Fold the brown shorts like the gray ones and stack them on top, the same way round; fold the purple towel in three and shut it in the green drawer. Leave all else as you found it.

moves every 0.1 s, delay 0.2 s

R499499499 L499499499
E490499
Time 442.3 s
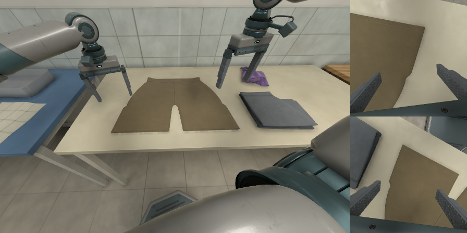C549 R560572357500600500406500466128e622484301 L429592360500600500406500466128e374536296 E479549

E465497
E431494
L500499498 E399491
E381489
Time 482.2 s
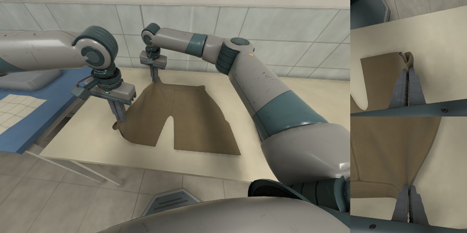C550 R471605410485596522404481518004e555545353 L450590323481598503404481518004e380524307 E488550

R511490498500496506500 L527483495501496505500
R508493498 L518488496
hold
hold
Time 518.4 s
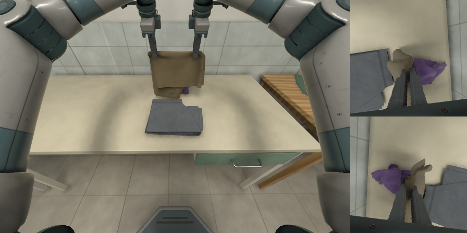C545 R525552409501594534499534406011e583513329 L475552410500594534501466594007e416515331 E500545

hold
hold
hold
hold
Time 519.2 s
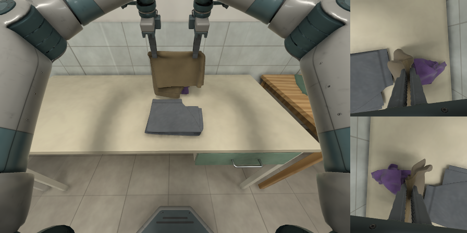C545 R525552409501594534499534406011e583513329 L475552410500594534501466594007e416515331 E500545

hold
hold
hold
hold
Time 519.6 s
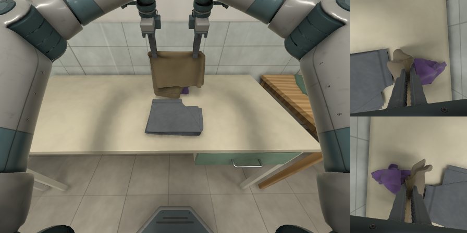C545 R525552409501594534499534406011e583513329 L475552410500594534501466594007e416515331 E500545

hold
hold
hold
hold
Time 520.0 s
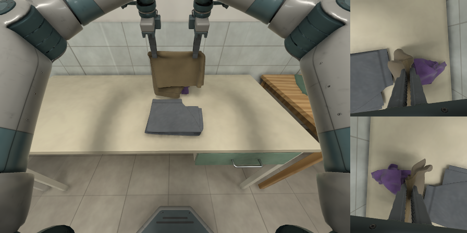C545 R525552409501594534499534406011e583513329 L475552410500594534501466594007e416515331 E500545

hold
hold
hold
hold
hold
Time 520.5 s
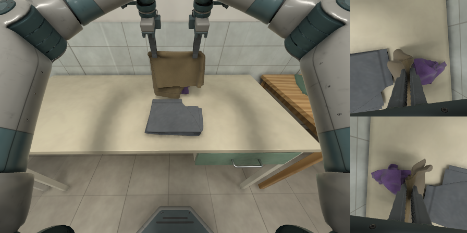C545 R525552409501594534499534406011e583513329 L475552410500594534501466594007e416515331 E500545

hold
R500499498 L500499498
R500504495502500500500 L500504495502500500500
R500510492504500500500 L500510492504500500500
R500515489506500500500 L499515489506500500500
R499518487507500500500 L499517487507500500500
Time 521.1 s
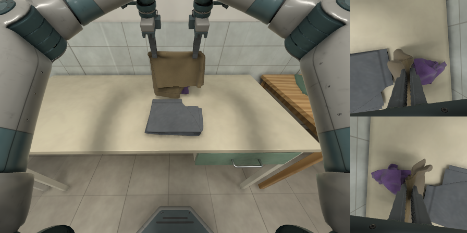C545 R525553409501594535499535406011e585514329 L475553409500594535501465594007e414515331 E500545

R499520485507500501500 L499519484508500500500
R499521483507500501500 L499521483508500500500
R500522481506500501500 L499523481507500500500
R500523480506500500500 L500523479506500500500
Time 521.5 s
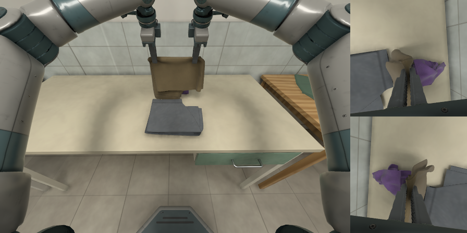C545 R525559405501591542499542409011e593517327 L475559406500591542501458591007e406519330 E500545

R499524477506500500500 L500524477506500500500
R499525476506500500500e518510496 L499524475506500500500e481511496
R499525474506500500500 L500525474506500500500e481511495
R500525472506500500500 L499525472506500500500
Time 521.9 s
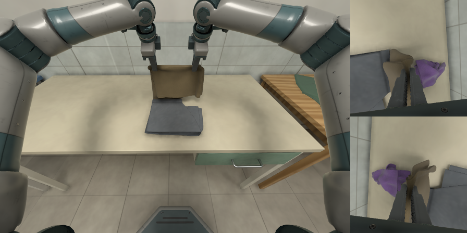C545 R525567399501587549499549413011e599521326 L475567399500587549501451587007e399523328 E500545

R500525470505500500500 L500525470505500500500
R500525469 L500525469504500500500
R500524468502500500500 L500525468
R500524466502500500500 L500524467502500500500
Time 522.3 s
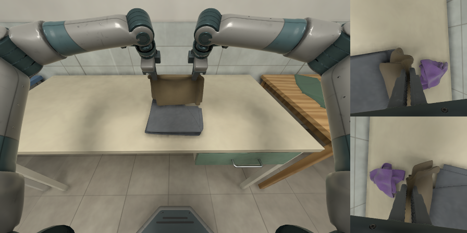C545 R525575391501584555499555416011e604524325 L474575391500584555500445584007e393526327 E500545

R500523465 L499524466
R500523464 L500523465
R500523465501500500500 L500523465501500500500
R500524465 L500524465
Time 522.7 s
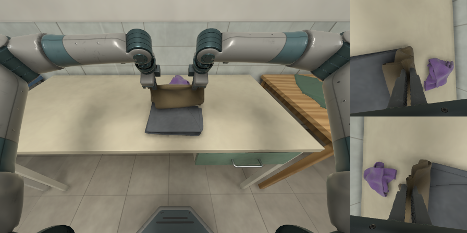C545 R524583380501582557499557418011e607527325 L474583381500582557500443582007e390530327 E500545

R500525466e502509502 L500525466e497510501
R501524467 L500524467
R501524468499500500500 L500523467499500500500
R500523468 L500523468
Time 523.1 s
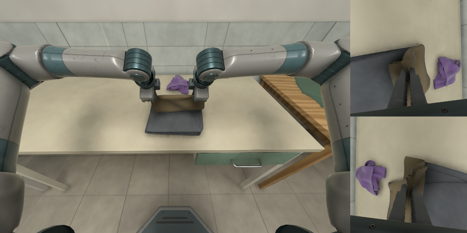C545 R524591370500582558499558418011e608530325 L474591370500582558500442582007e389533327 E500545

R500523470 L500523469
R500522471499500499500 L500522471499500500500
R500521472 L500521472
R500521473499500500500 L500521473
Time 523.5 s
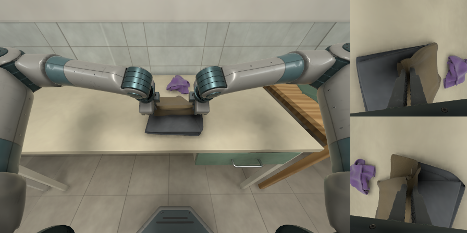C545 R524599360500582557499557418011e608534326 L474599360500582557500443582007e390537328 E500545

R500520474499500500500 L500520474499500500500
R500519475 L500519475
R500517477 L500517477
R500516479 L500516479
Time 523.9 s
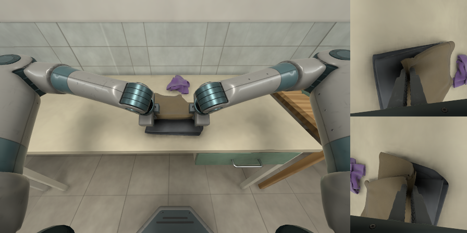C545 R524607351501583556499556417011e606539328 L474607351500583556500444583007e391541330 E500545

R500515481 L500515481
R500513483 L500513483
R500509487 L500509488
L500504492
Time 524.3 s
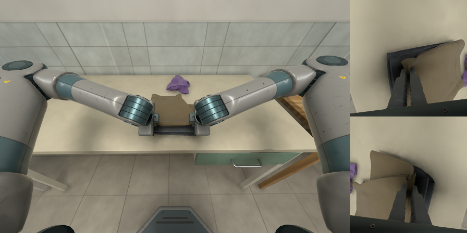C545 R524612345501583556499556417011e604543330 L474612346501583556500444583007e393545331 E500545

hold
hold
hold
R500494499498499500527 L500496498498501501530
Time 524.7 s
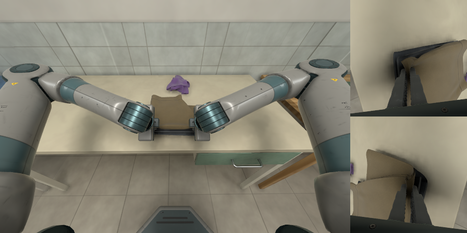C545 R524613343501583556499556417011e603544330 L474613344500582557500443582008e394546331 E500545

R500489499497499500540 L500491498496501501540e497487497
R500484499495500500540e507484495 L500486499495501501540
R500483499494500500532e507481494 L500484498494500500535
R501482499493500500500e508481493 L499483499492500500500
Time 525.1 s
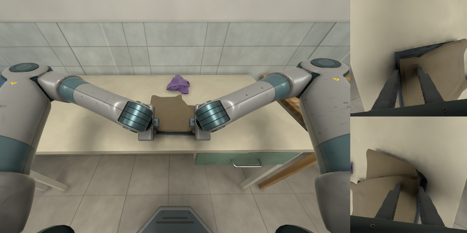C545 R524612343500584555500555416062e604541329 L474612343500584555501445584062e394543331 E500545

R501482500492500500504e510485493 L499482499491500500504
R503481500491500500500e512486492 L497480501491500500500
R505480501490500500503 L496479501490500500503
R507479503490500500500 L494478503490500499500
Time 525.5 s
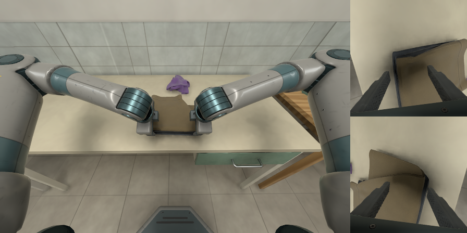C545 R524606343500588547500547412087e607535327 L473606343500589546502454589087e391538329 E500545

R508478504490500500500 L492478504490500499500
R510478505492500500500 L490478505492500499500
R511477505493500500500 L488478505493500500500
R513477506494500500500 L487477506494500500500
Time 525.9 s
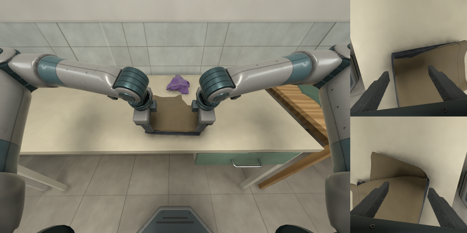C545 R527600344500593538500538407090e611531324 L471600345500593537501463593090e386534326 E500545

R515478507494500500500 L486477507494500501500
R517478508494500500500 L484477509494500500500
R518478509494500500500 L482478509494500500500
R519479510494500500500 L481479510494500500500
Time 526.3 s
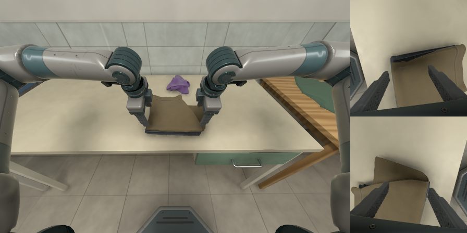C545 R531592347500595530500530405090e616528320 L467592347500596529502471596090e382531322 E500545

R519479511495500500500 L480480510495500500500
R520480511495500500500 L480480511495500500500
R520481510495500500500 L480481511496500500500
R520483510496501500500 L481483510496500501500
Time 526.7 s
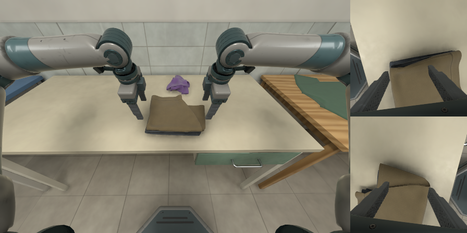C545 R538586350500597524500524403090e620527317 L460586351500597523502477597090e378529319 E500545

R519485510496500500500 L482485509496500501500
R518486509497500500500 L482486509496499500500
R516488508497500500500 L484488508497499500500
R510491505 L489491506498500500500
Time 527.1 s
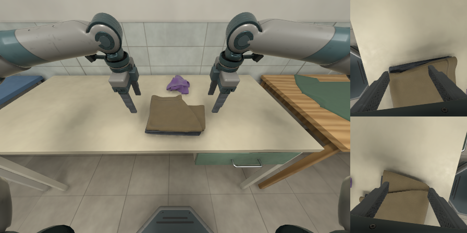C545 R543581353500598519500519402090e623526314 L455582354500598519502481598090e375528316 E500545

hold
hold
hold
hold
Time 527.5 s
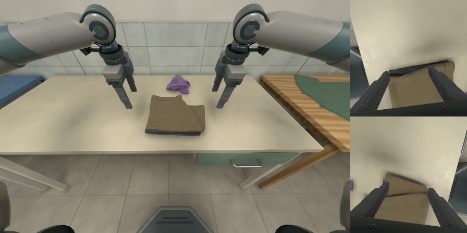C545 R546579355500599517500517401090e624526313 L452579356500599516502484599090e374528315 E500545

B501498500
B504491500
B509482500
B513472500
B518463500
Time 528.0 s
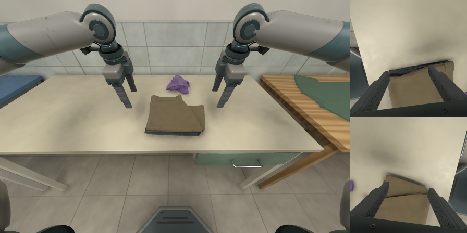C545 R547578356500598517500517402090e627526314 L452579356500599517502483599090e376528317 E500545

B522455501
R502499499 B525448501
B527443501
B529439500
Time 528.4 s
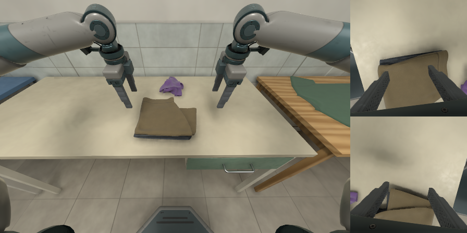C545 R547579356500599517500517401090e628526314 L452579357500599516502484599090e377528317 E500545

B530437500
B530436500
B530437501
B529440501
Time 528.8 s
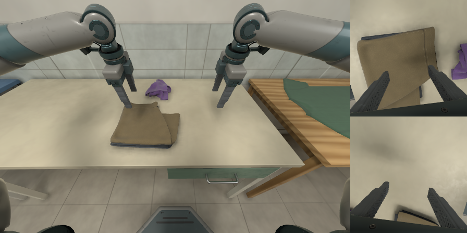C545 R546579355500599517500517401090e628526314 L452579356500599516502484599090e377528317 E500545

B527444501
B524449500
B521456500
B517464500
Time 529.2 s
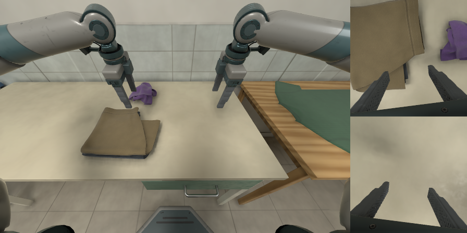C545 R546579355499599517500517401090e624526312 L452579356500599516502484599090e373528315 E500545

R498499499500500499500 B513473500
L497499498 B508482500
hold
R498498498
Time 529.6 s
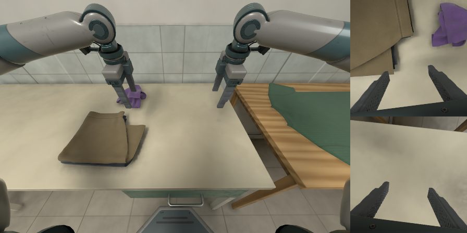C545 R546579355500599517500517401090e624526313 L451579356500599516502484599090e373528315 E500545

hold
hold
R501500500
hold
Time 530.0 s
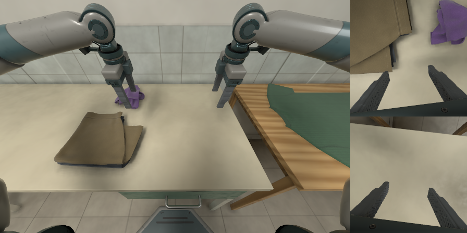C545 R547579355500599517500517401090e625526313 L452579356500599517502483599090e374528316 E500545

hold
hold
R489501504500502502500
R477504510500504503497
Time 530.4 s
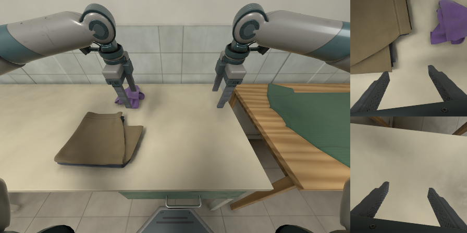C545 R547579355500599517500517401090e624526313 L452579356500599516502484599090e374528315 E500545

R465507516499506505500
R457508520499506506500
R451509523499507508500
R447509525500508509496e463506524
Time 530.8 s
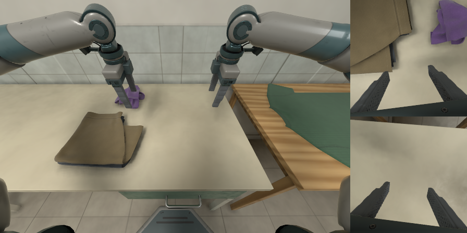C545 R539580359498599516495516401087e618527318 L452579356500599516502484599090e374528316 E500545

R443510526500509510500
R439511528500510510497
R436512530500510510500
R434512531500511511500
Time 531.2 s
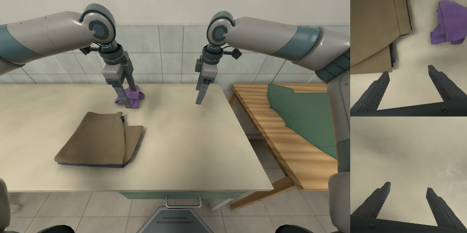C545 R520584369489598516483514402080e606529326 L452579356500599516502484599090e374528315 E500545

R433512532500511511500
R433512532500511511495e448516520
R434512531500511511500e449516517
R435512531500511511500e447515515
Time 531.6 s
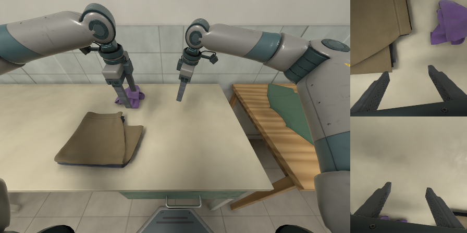C545 R502588378481597516472510405075e590534334 L452579356500599516502484599090e374528315 E500545

R438512529500510510500e449516512
R441511528500510510496
R446510526500509509500
R450508524501508509500
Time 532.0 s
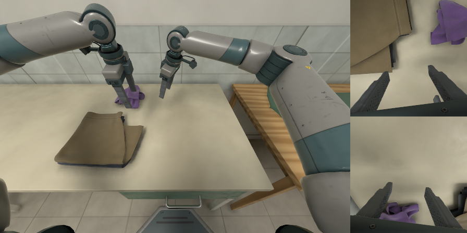C545 R479593389472594518459505409071e573538338 L452579356500599516502484599090e374528315 E500545

R456507522501507508500
R462506518501506507500
R475503512
R487502506501503503500
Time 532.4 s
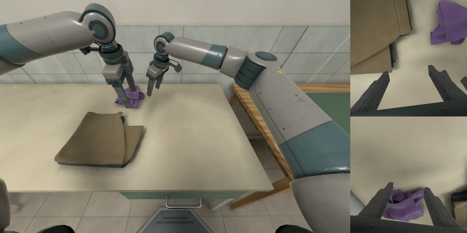C545 R465595396466592520452501412071e560543339 L452579356500599516502484599090e374528315 E500545

hold
R500499500
hold
hold
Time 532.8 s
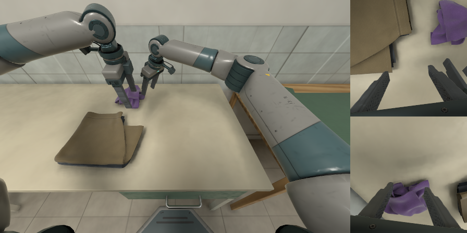C545 R460596399464591522449500414071e557544340 L452579356500599516502484599090e374528315 E500545

R501499500498502502497 L498499497500498498500
R501499501496504504495 L495498495500497497497
R501499502494507507500 L491497493501495495500
R500499502493508508500 L489496492501495494500
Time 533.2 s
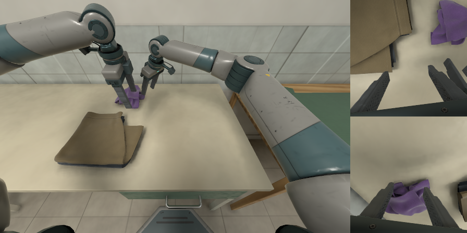C545 R460596399463590521447498415066e557545340 L451579356501599516500484599087e373528314 E500545

R500499502492510509500e506509500 L488496491501494494500
R499499502491510510495 L487496490500493493500
R499500503490511511500 L486496489500492493500
R498500504490512512500 L486496489500492492497
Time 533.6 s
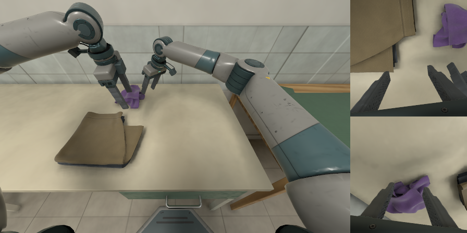C545 R460597400456588517440486421061e559547340 L447578353507598518492483598087e367530309 E500545

R497500504489513512500 L485495489501491491500
R497501504489513513494 L484495488501491491497
R496501504488513513500 L482495487501491491500
R496502504488514514497 L482495487501491490500
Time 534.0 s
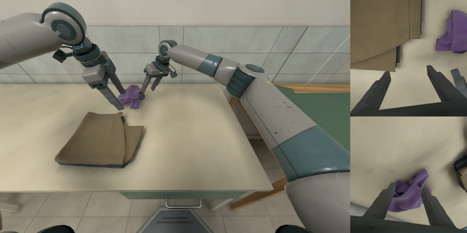C545 R459597401447584514433468433055e561552340 L442577350514597519481484597081e359533302 E500545

R495502505488514514500 L482495487501490490500
R494502505488515515497 L482494487501490490497
R494503505488514514500 L481494486501490490500
R493503505487515515497 L481494487501490490500
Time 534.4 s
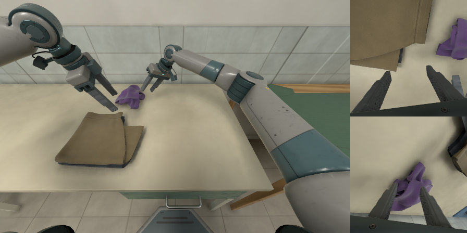C545 R457598403437576512430450449049e564558340 L436576346523595522469485594078e350537291 E500545

R493503505487514514500e504519498 L481495487500490490500
R492504505487514514497 L482495487500491490496
R492503505488514514500 L482495487500491490500
R491505505488514514500 L482495487501491490500
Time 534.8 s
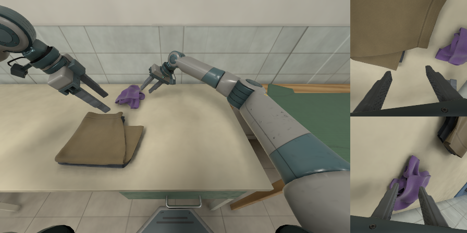C545 R455599406427567513432433469043e566564340 L430574343531592526458489590074e343540280 E500545

R490506505489514513500 L483495487501491491500
R489507505490513513496 L484495488501491491500
R488509505490512512500 L485495489501492492500
R488511505491511511500 L486495490501492492496
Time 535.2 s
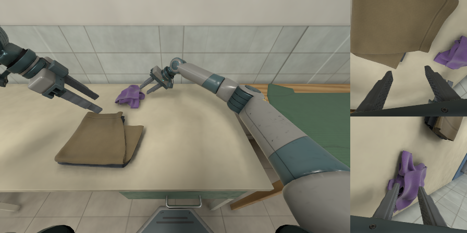C545 R451602408420557517441420490039e567571339 L423573339538587531447494584074e338544268 E500545

R487511504491510510500 L487496490501493493500
R487510504492510510497 L488496491501493493500
R488509503492509509500 L489496491500494494500
R490508502493508508500 L491496492500495495500
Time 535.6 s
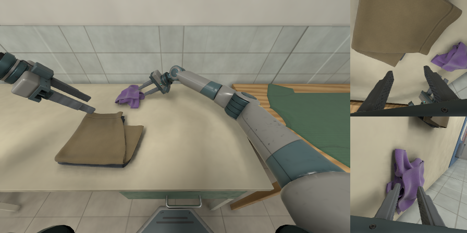C545 R447605409416550520449414503036e566578337 L419572336542584534441497580070e335547258 E500545

R493505501 L494497494
R497502500498503503500 L497498497500498498500
hold
hold
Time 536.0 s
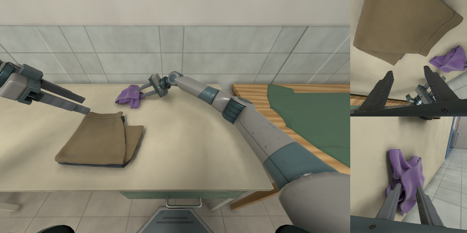C545 R444607410414546523456411512036e564581337 L416571334544582536437500578070e334548252 E500545

L501499499
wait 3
L503499499
hold
hold
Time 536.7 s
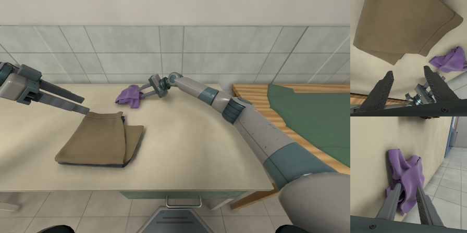C545 R444608410414546524456411512036e565582337 L416571335545582536437500577070e334548252 E500545

hold
hold
R499502500
R496506501500501500500
R493510502
